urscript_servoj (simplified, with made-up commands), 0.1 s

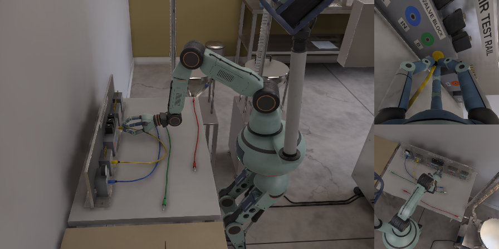R joints 14 50 115 -15 -71 64, 625 -106 905, 98 0 -22, 11 -87 49, 7, tips 0 -13 147, 8 6 146, -9 5 146. Torso joints 282. Base. Camera 437 1266 1856, -7 -82 -57, -100 7 2
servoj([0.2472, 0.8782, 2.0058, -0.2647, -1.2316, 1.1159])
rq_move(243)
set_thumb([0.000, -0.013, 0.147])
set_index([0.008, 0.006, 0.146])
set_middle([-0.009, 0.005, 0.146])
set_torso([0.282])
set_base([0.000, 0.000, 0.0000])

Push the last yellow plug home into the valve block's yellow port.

servoj([0.2375, 0.8914, 1.9582, -0.2572, -1.1992, 1.1225])
rq_move(255)
set_thumb([0.000, -0.006, 0.144])
set_index([0.001, 0.001, 0.142])
set_middle([-0.002, 0.001, 0.142])
